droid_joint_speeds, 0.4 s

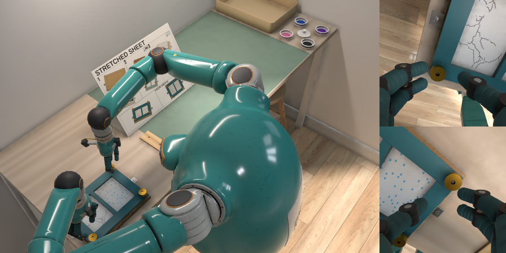R joints 86 32 -77 95 -97 84 -34, 416 -8 891, -1 0 -100, 41 -91 0, 36, tips 0 -27 146, 12 26 147, -12 25 147. L joints 73 72 -74 123 -98 78 -26, 368 235 892, 1 1 -100, -6 -100 -1, 36, tips 0 27 145, 12 -26 146, -12 -26 147. Torso joints 487. Base. Camera -166 633 1990, 27 -61 -74, -93 -38 -2

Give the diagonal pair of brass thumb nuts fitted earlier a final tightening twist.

[0.00, 0.01, 0.00, -0.08, 0.00, -0.02, -0.15, 0.72, 0.000, 0.000, 0.000, 0.000, 0.000, 0.000, 0.000, 0.000, 0.000, -0.03, 0.07, 0.00, 0.12, -0.04, -0.02, 0.11, 0.71, 0.000, 0.000, 0.000, 0.000, 0.000, 0.000, 0.000, 0.000, 0.000, 0.000, 0.000, 0.000, 0.000]
